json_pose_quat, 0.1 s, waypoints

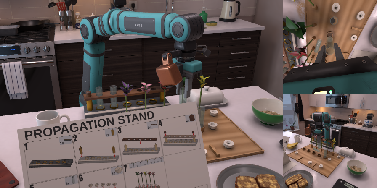R 628 355 174, 0 0 -100, 86 51 0, 27. Camera 1488 79 582, -90 14 -42, 15 99 -1
{"arm": {"position": [0.628, 0.355, 0.174], "rotation": [0.000, 0.495, 0.869, 0.000], "gripper": 0.027}}

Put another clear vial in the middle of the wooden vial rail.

{"arm": {"position": [0.606, 0.338, 0.288], "rotation": [0.001, 0.497, 0.868, 0.002], "gripper": 0.024}}
